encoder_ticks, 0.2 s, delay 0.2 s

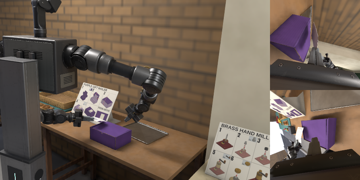R joints 28 79 -66 109 -26 14 -64, 385 -369 187, 27 66 -70, -1 -73 -68, 0. L joints -3 9 -59 95 9 -4 -88, 364 -121 150, 63 -76 -14, 8 -12 99, 0. Torso joints 925. Base. Camera -987 -1004 787, 89 38 -25, 40 -91 5
2367,2948,1292,3287,1748,2203,1315,0,2013,2152,1375,3133,2149,1999,1046,0,925,0,0,2048

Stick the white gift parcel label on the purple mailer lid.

2367,2948,1292,3287,1748,2203,1316,0,2025,2000,1343,2983,2197,2023,987,0,925,0,0,2048
